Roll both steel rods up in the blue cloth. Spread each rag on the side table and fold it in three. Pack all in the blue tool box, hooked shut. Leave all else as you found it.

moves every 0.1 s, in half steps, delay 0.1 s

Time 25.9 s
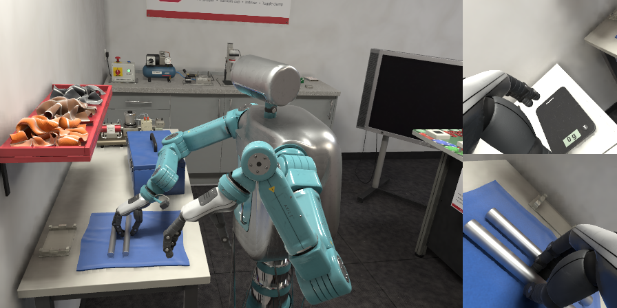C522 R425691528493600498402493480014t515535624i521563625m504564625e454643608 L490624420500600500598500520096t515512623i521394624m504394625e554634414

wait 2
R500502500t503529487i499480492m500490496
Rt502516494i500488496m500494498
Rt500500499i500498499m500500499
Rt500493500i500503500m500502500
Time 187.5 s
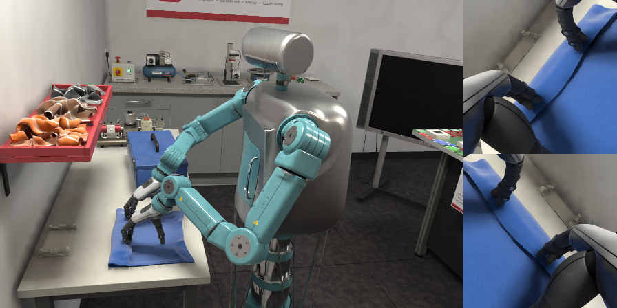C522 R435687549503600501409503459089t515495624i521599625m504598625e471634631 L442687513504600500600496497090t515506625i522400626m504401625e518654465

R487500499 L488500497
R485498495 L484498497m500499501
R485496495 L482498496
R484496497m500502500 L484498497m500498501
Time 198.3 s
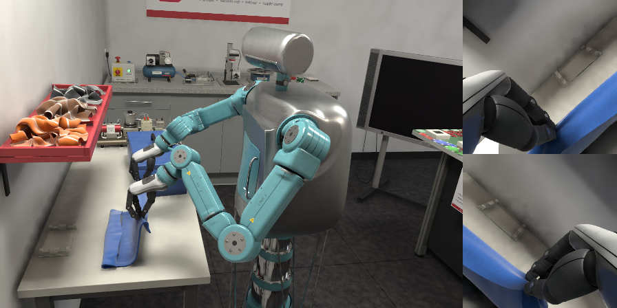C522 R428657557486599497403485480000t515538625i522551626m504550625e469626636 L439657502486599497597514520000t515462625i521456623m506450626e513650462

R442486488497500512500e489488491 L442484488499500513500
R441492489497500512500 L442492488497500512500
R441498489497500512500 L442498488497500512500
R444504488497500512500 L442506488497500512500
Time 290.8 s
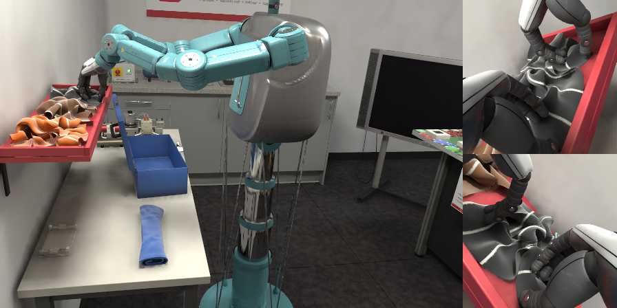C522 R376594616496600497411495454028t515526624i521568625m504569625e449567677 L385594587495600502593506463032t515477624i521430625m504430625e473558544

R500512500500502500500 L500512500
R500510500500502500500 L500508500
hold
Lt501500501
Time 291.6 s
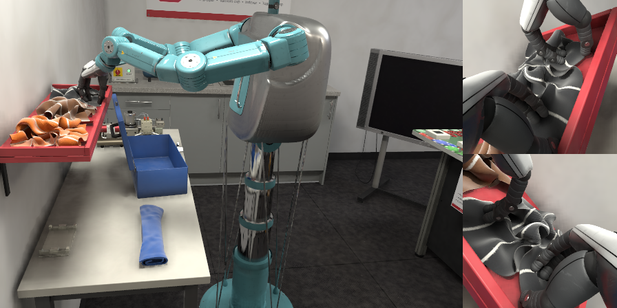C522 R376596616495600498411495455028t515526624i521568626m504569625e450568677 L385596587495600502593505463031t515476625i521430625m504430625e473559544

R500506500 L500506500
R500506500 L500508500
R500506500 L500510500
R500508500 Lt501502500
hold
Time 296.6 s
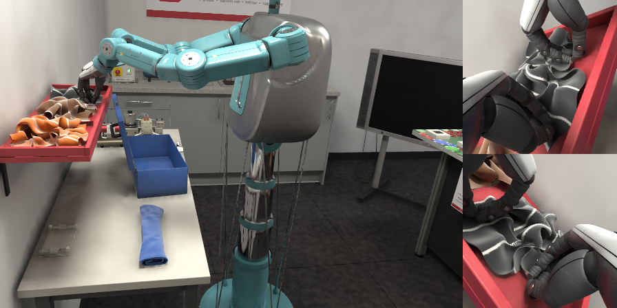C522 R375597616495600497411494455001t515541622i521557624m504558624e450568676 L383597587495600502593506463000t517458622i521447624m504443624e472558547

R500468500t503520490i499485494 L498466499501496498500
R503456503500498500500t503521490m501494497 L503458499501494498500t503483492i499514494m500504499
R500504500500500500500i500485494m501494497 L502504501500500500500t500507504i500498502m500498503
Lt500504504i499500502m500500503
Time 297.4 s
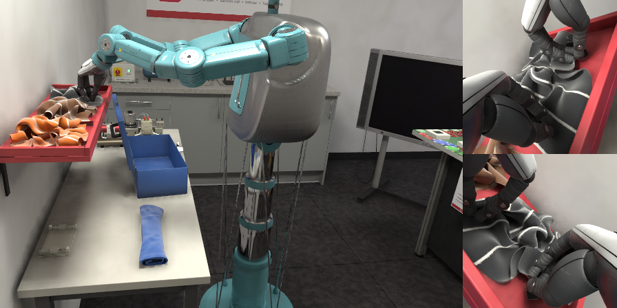C522 R375595616496600498411496455000t515542622i522556624m504554624e449566676 L382594586496600502593505464000t515458625i521447626m504449625e472556547

Ri497484493 L500496500500502500500t502490495i500506497m500499499
L500492500500504500500t501512501i500488501m500484502
Rt503523489 L499488502498508499500t501526501i500479501m500472502
Ri499483493 L499486502498510499500t501525502i500479501m500478501
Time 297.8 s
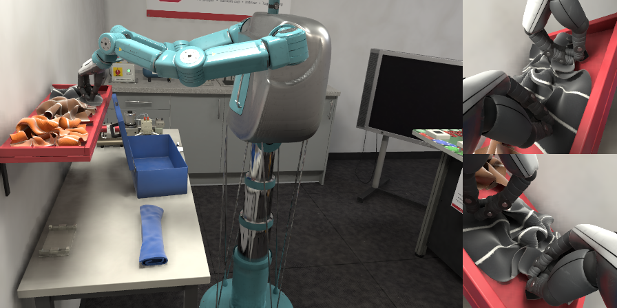C522 R375595616496600498411496455000t515542623i521556625m505553624e449567676 L382593587496600502593505463000t515456623i522446625m504446625e472556547

Rt504523489 L500488504500512500500t500522500i499482500m500486499
L500494504500512500500m500493499
R500500500t503524489m500493497 L498498504500512500500
L499504502500512500500
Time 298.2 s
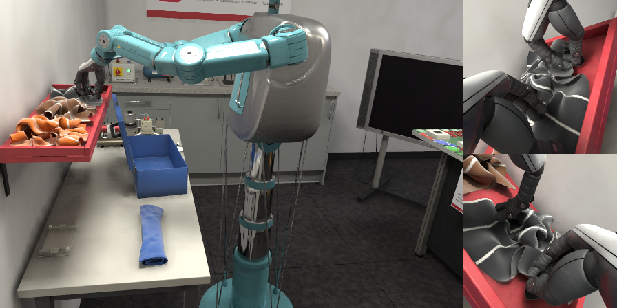C522 R375595616496600498411496455000t516542623i522556625m505553624e449567676 L382591587496600502589504455045t516483624i521423626m504423625e471554548

L499510502500512500500
Ri497483492 L500514500498512499500
Rt503525488m499492496 L500516500501510498500e498492505
Ri498482492 L500516500500506500500e498496499
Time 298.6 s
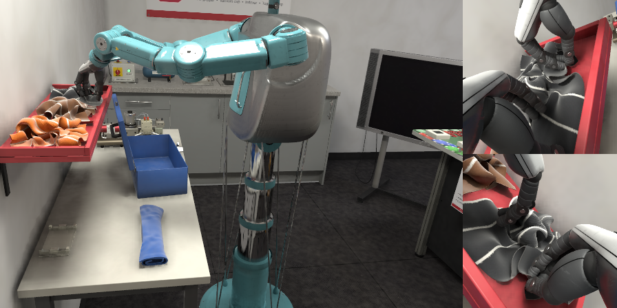C522 R375595616496600498411496455000t515542623i521556625m505553624e449567676 L382593588496600501585504448050t515486624i521421626m504420625e471553550

L500516500500504500500e500498500
L500512500e500498500
L500506500
hold
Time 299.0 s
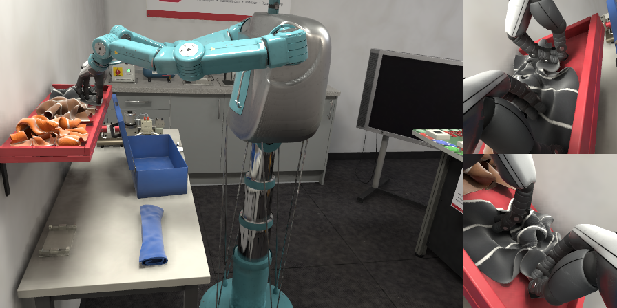C522 R375594616496600498411496455000t512543623i516555624m504548622e449567676 L382596588497600502583504444050t515486624i521421626m504420625e471552551

hold
hold
L500504500
L500506500
L500506500
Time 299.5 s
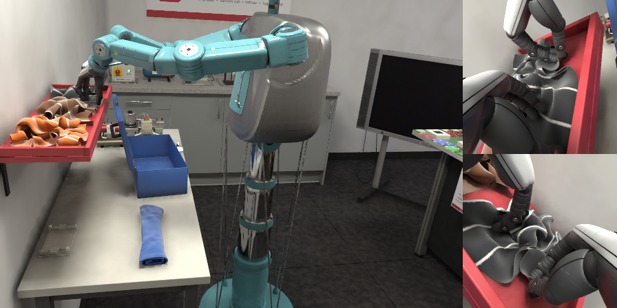C522 R375595616496600498411496455000t513543623i517555624m504548622e449567676 L382597588497600502583504445050t515486624i521421626m504420625e471552550

Rm501497499 L500508500
L500510500t500500501
hold
L498510499
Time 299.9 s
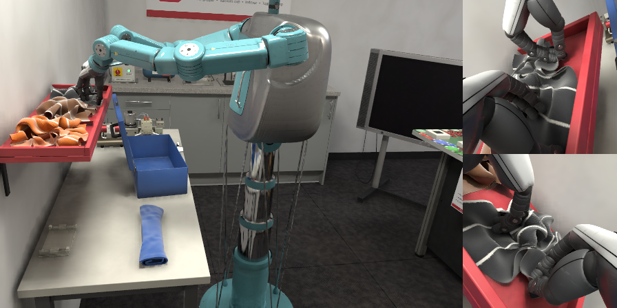C522 R375594616496600498411496455000t513543623i517555624m504548622e449567676 L382597588497600502583504444050t515486624i521421626m504420625e471552551

hold
hold
Lt501498500i500502500m500502500
Lt501495500i500505500m500505500
L498510499
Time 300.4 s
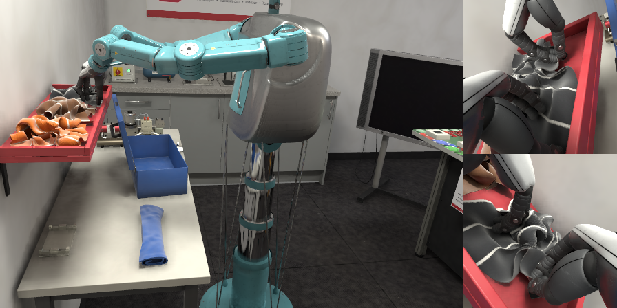C522 R375594616496600498411496455000t513543623i517555624m505548623e449567676 L382597588497600501583503444049t515486625i521422626m504421625e471552551

Li500505500m500505500
L497508501t500495500i500506500m500505500
L496508500i500506500m500505500
Lt501495500i500506500m500505500
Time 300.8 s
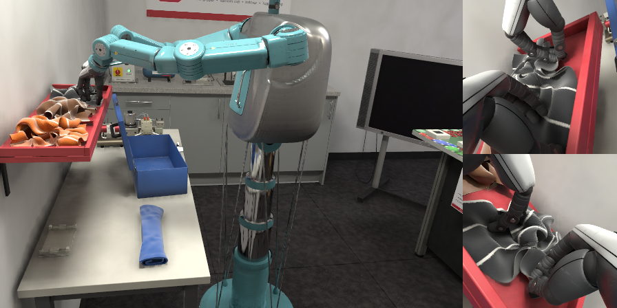C522 R375594616496600498411496455000t513543623i517555624m505548623e449567676 L382597588497600501583503444041t514484625i521429626m504428625e471552551

Lt501494500i500506500m500505500
Lt501494500i500506500m500505500
L497508501t501494500i500506500m500505500
Lt500493500i500506500m500505500
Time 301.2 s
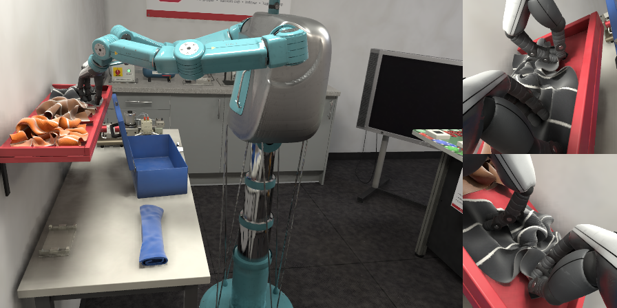C522 R375594616496600498411496455000t513543623i517555624m505548623e449567676 L382597588497600501583503444031t515481625i521436626m504434625e470552552

Lt500493500i500506500m500505500
Lt500493500i500506500m500505500
Lt501492500i500507500m500505500
Lt501492500i500507500m500505500
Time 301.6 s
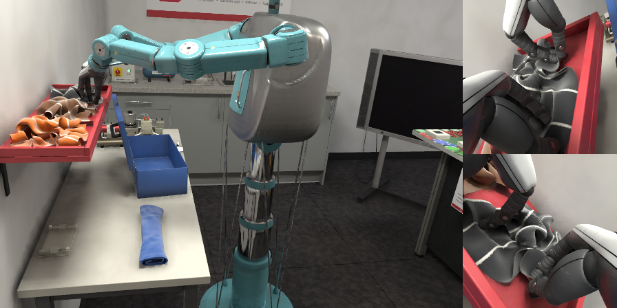C522 R375594616496600498411496455000t513543623i517555624m505548623e449567676 L382597588497600501583503444019t514476625i521443626m504440625e470552552

L497510501t501492499i500507499m500505500
Lt501491499i500508498m500505500
L498510499t501492499m500505500
Lt501493500m500505500
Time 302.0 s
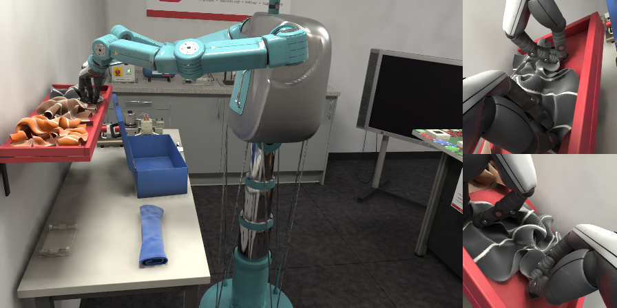C522 R375594616496600498411496455000t513543623i517555624m505548623e449567676 L382597588497600502583503445007t514469625i521450625m504445626e470551553

Lt500494500m500506500
Lt500493500m500506500
Lt501493498i500503499m500502499
Lt501488496i499507497m500503497
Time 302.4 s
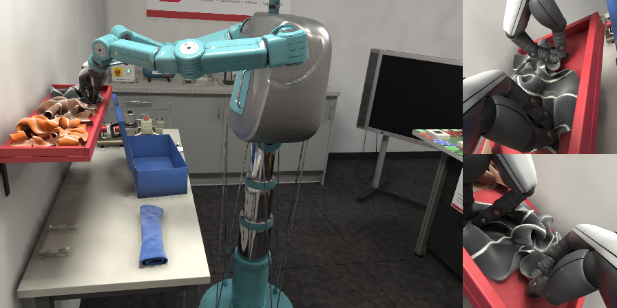C522 R375594616496600498411496455000t513543623i517555624m505548623e449567676 L382596588497600502583504444000t515466626i521451625m504451626e470551552

Lt501485495i499510496m500504497
hold
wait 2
R497490501 L498496499500498500500t502483494i498511495m501505498
R496478500 L498482499500494500500t503474490i497516492m501507496
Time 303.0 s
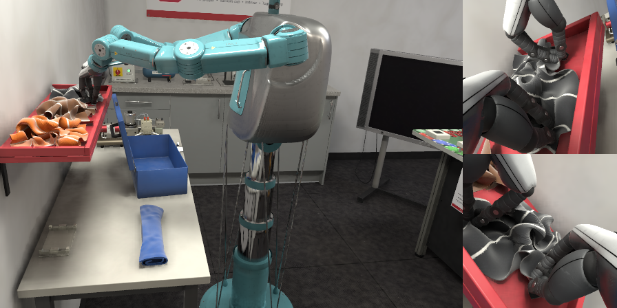C522 R375594616496600498411496455000t513543623i517555624m505548623e449567676 L382597588497600502583503445000t515464625i522451625m504452625e470552552

R497462501499500502500 L498462499503490503500t504469486i496520490m501509495e501488472
R504452502498498505500 L503448497504486506500t504469486m501509495e501486457
R508442506496498509500 L509438489505484509500
R511440509495498511500 L512432483508482512500
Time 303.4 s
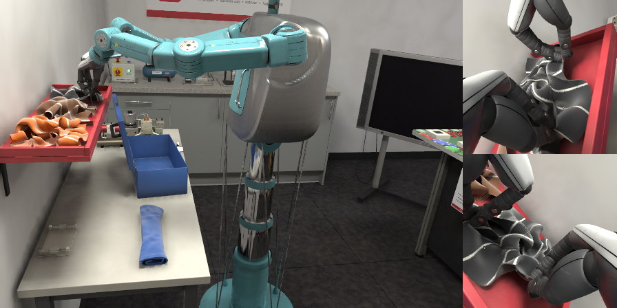C522 R375587616494600497411494455000t513543623i517555624m505548623e448564677 L381590588495600503587506450000t513463625i521452625m502453624e471550547

R512436512493496512500 L513430481507482514500
R515436511493496512500 L514430482507482514500
R515434511494496513500 L517430486505484513500
R513432510493498512500 L518430488505486513500
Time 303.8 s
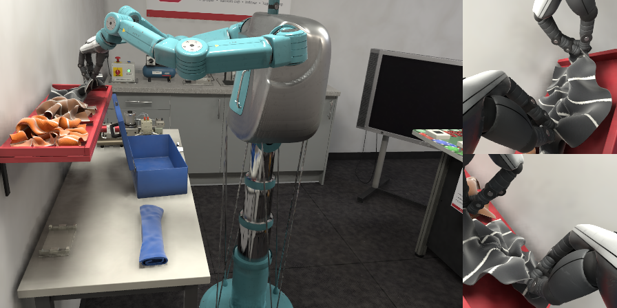C522 R377572618485598492413482453000t513543623i517555624m505548623e448563682 L384573584483598506592518464000t514463625i521452625m503454625e473548535

R516432509493498512500 L519430491505488513500
R518432508493496512500 L520430489503488512500
R518430508493496512500 L522430490503488512500
R520430509493498510500 L523430493505488513500
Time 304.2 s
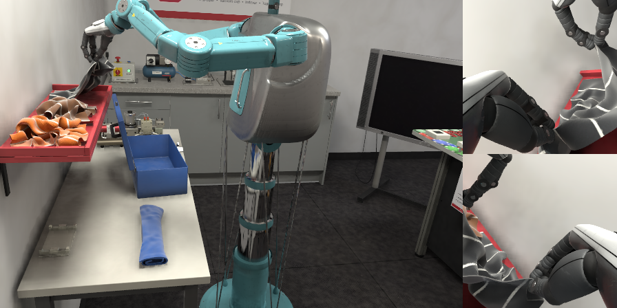C522 R380557620476596486417472452000t513543623i517555624m505549623e448560686 L388558582473596507592528473000t514463625i521452625m503454625e475545528

R522432510495498511500 L527434494504490511500
R525434509495498511500e497476516 L528434497502490510500
R527434508494498508500 L530434500502492510500
R530436507495498507500 L532436501502492510500
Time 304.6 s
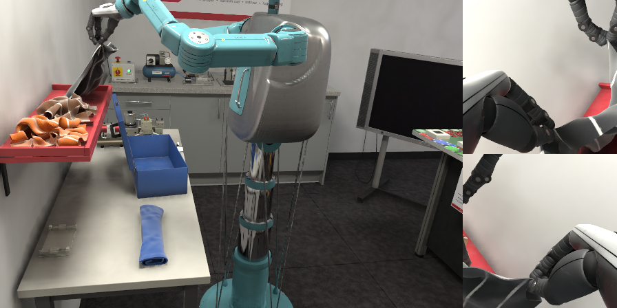C522 R385543622468593482420463453000t513543623i517555624m504549623e447556689 L393544581464593507591537481000t514463625i521452625m503454625e477541524

R528446506497498507500 L530446500501494507500
R524458504498498505500 L526456501500494504500
R518470504497498503500 L519470502500496504500
R513480501 L512482503
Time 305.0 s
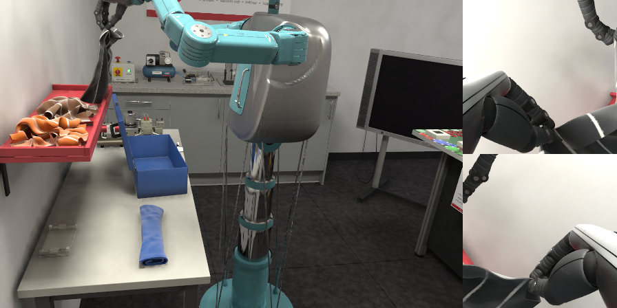C522 R391532623464591479422459453000t513543623i517555624m504549623e446552690 L399533581459591506590541486000t514463625i521452625m503454625e477537523

R506490501 L504492502
L502496501
hold
hold
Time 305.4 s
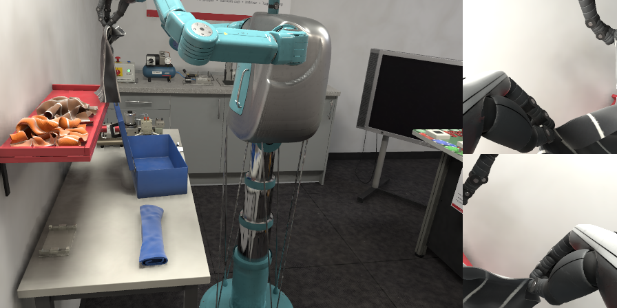C522 R392530623464591478423458453000t513543623i517555624m504549623e446551690 L400531581458591506590542486000t514463625i521452625m503454625e478536523

hold
hold
hold
hold
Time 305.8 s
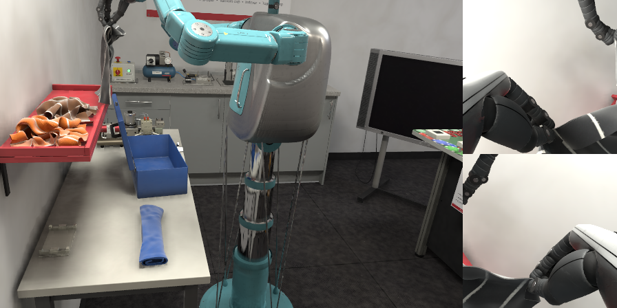C522 R392530623464591478423458453000t513543623i517555624m504549623e446551690 L400531581458591506590542486000t514463625i521452625m503454625e478536523

hold
hold
R515502500 L514500498
R533504499 L532502497
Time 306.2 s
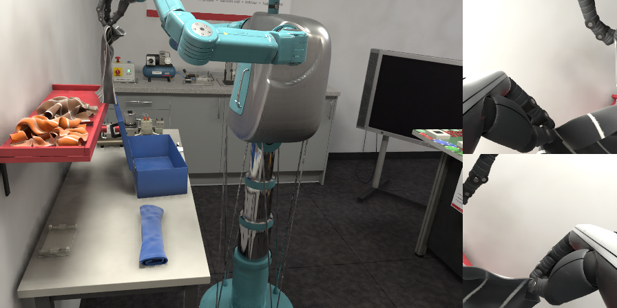C522 R392530623464591478422458453000t513543623i517555624m504549623e446551690 L401531581458591506590542486000t514463625i521452625m503454625e478536523

R551508498503500499500 L553506495499500497500
R564514500503500497500 L565512491500498496500
R568522499502500495500 L568520489501500494500
R566530499502500495500 L566528490499500493500
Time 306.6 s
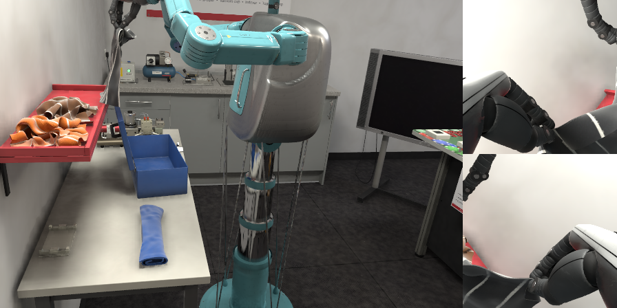C522 R403533623465591479422459452000t513543623i517555624m504549623e447553692 L412533580460591506590541487000t514463625i521452625m503454625e480537518

R556536496505500493500 L557534490497500492500
R545544496506500492500 L547542492498500490500
R537556496507500490500 L538554493499500488500
R532568497507500490500 L533566495499500487500e518522479
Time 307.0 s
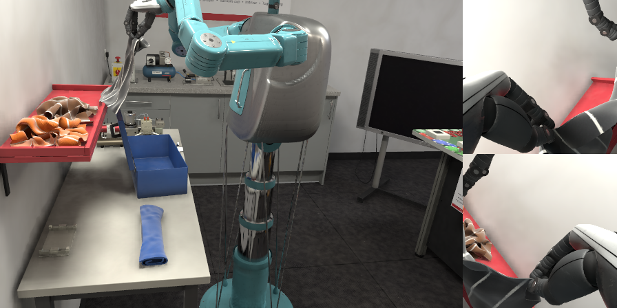C522 R415541622469593482420464451000t513543623i517555624m504549623e448557693 L424541578465593505592536486000t514463625i521452625m503454625e484541512

R528576497505500489500 L528576495499500487500e519530482
R523582497505500489500 L524582495497500488500e517536486
R516582498507500490500 L517584496497500488500
R510580498507500490500 L511582496499500488500
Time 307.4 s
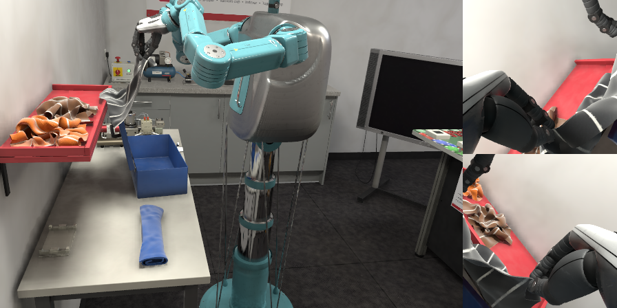C522 R421558622476596486418472450000t513543623i517555624m505549623e452565695 L430557577473596504595527486000t514463625i521452625m503454625e488548509

R506578496507500490500 L507580494499500488500
R505578498506500492500 L506578496498500490500
R505578498505500493500 L505578498500500491500
R503578497503500493500 L503578497500500491500
